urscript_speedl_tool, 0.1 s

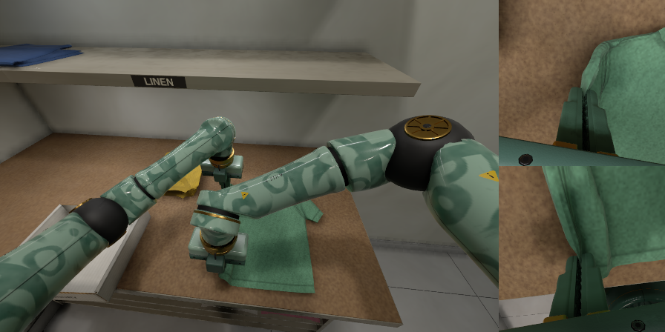R -69 472 195, -9 100 1, 99 9 -9, 2. L -75 444 426, -1 99 14, 100 2 -10, 3. Base. Head 6 40. Camera 517, 0 65 76, 100 0 0

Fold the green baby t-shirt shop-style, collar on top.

speedl(in_tool([-0.001, 0.039, -0.026, 0.36, -0.02, 0.01]), a=5) # right
rq_move(249) # right
speedl(in_tool([0.005, 0.094, -0.041, 0.17, 0.17, -0.02]), a=5) # left
rq_move(251) # left
set_base([0.000, 0.000, 0.00])
set_head([0.00, 0.00])
